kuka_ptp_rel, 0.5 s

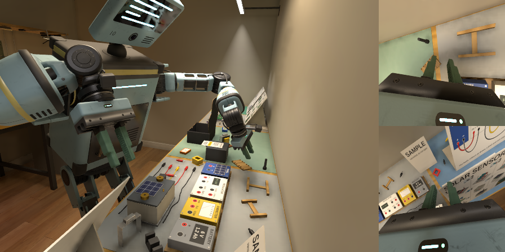R joints 90 63 -49 135 -113 101 63, 450 -292 311, 56 -4 -83, -5 -100 1, 27. L joints 114 51 -115 108 -123 84 59, 517 358 118, 30 44 -85, -3 -88 -46, 28. Torso joints 461. Base. Camera 780 -551 505, -53 80 -29, 83 56 5

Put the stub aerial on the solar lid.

L: PTP_REL {A1 -2.72, A2 3.59, A3 2.69, A4 -2.78, A5 -4.60, A6 -1.27, A7 15.16}
